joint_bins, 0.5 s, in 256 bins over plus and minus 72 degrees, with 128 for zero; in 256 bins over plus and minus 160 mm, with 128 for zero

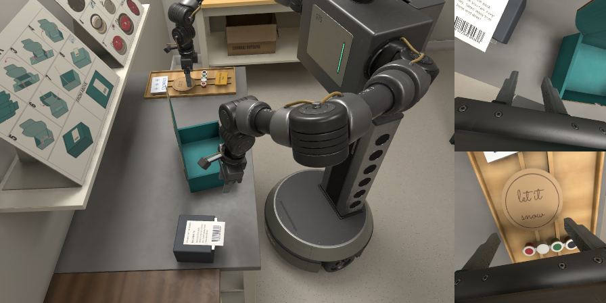R joints 98 61 -123 93 -62 2 -41, 481 -500 62, 2 1 -100, -30 -95 -2, 110. L joints 105 28 -119 109 -58 -5 -15, 538 183 142, 20 -9 -98, -9 -99 8, 40. Torso joints 754. Base. Camera 677 764 943, -17 -65 -74, -95 32 -6

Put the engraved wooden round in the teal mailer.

122 125 127 119 132 130 124 255 128 128 128 128 128 128 128 93 128 128 128 128
